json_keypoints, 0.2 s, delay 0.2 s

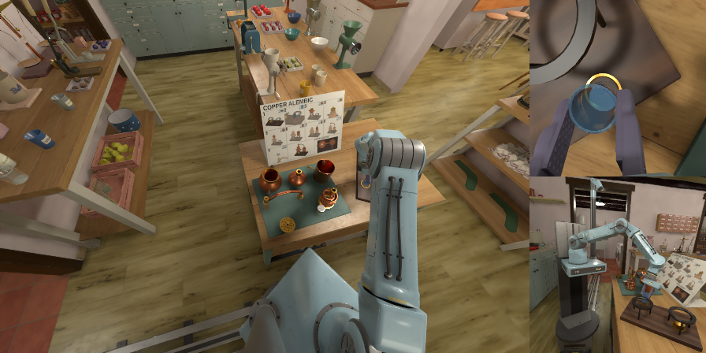R 633 201 847, 2 -49 -87, -99 -12 4, 35. Camera -12 234 1548, 37 38 -84, 72 -70 0
{"arm": {"points": [629.8, 260.3, 951.7, 660.1, 204.7, 846.0, 605.0, 198.3, 848.2]}}

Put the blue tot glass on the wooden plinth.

{"arm": {"points": [628.8, 258.0, 949.0, 659.5, 203.8, 843.2, 608.4, 196.2, 844.9]}}
